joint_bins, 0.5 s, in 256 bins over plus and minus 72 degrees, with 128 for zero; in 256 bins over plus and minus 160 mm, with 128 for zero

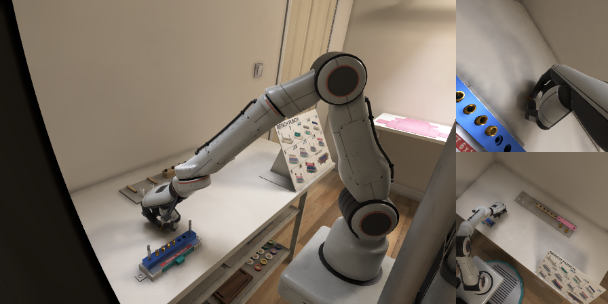R joints -35 19 119 -74 29 68, 574 260 801, 5 -22 -97, 97 24 0, 0, tips 24 55 154, 26 83 156, 9 64 90, -14 61 80, -32 59 73. Torso joints 423. Base. Camera -19 693 1406, 57 -71 -41, -76 -65 7

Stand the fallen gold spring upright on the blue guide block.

128 128 128 128 128 128 16 128 121 128 127 131 128 128 127 138 128 126 137 129 125 136 128 128 128 128
